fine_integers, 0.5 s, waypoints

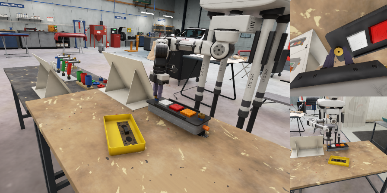R 603 -124 97, 0 0 -100, 18 98 0, 27. Base. Camera 1223 463 407, -63 -69 -36, -75 65 6
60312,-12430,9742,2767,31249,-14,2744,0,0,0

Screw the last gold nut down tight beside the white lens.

60311,-12423,9753,18654,25196,82,2148,-5,-11,-1
